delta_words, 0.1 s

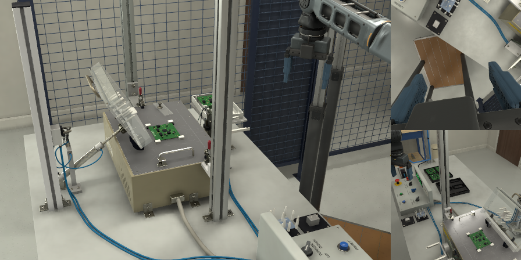R 308 510 1203, 0 100 0, -91 0 41, 94. Camera 963, 0 49 87, 100 -1 0

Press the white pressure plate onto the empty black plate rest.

R left 4 up 1 away 3 tipaway 0
